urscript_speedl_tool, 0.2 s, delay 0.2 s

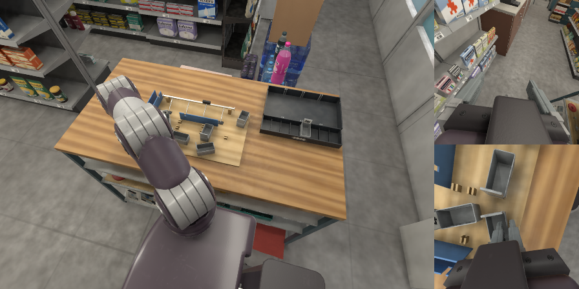R -275 809 536, 34 94 4, 15 -1 -99, 14. L -488 528 -365, -87 50 4, 5 0 100, 94. Base. Head -75 58. Camera 1711, 0 85 53, 100 0 0

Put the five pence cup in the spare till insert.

speedl(in_tool([0.003, 0.001, -0.005, 0.00, 0.00, 0.00]), a=5) # right
rq_move(255) # right
speedl(in_tool([0.000, 0.000, 0.000, 0.00, 0.00, 0.00]), a=5) # left
rq_move(0) # left
set_base([0.000, 0.000, 0.00])
set_head([0.00, 0.00])
